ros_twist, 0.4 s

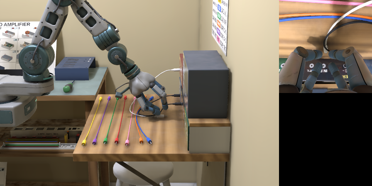R 681 -14 43, 60 3 -80, 53 73 43, 29, tips 0 -24 157, 24 0 158, 0 24 157, -24 0 157. Base. Camera 670 -1697 604, -4 96 -29, 100 3 -2

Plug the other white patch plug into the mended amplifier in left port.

twist: {linear: {x: 0.002, y: 0.000, z: -0.041}, angular: {x: 0.00, y: 0.00, z: 0.00}}
gripper: {position: 0.029}
thumb: {thumb_x: 0.000, thumb_y: 0.000, thumb_z: 0.000}
index: {index_x: 0.000, index_y: 0.000, index_z: 0.000}
middle: {middle_x: 0.000, middle_y: 0.000, middle_z: 0.000}
ring: {ring_x: 0.000, ring_y: 0.000, ring_z: 0.000}
cmd_vel: {linear: {x: 0.000, y: 0.000}, angular: {z: 0.000}}
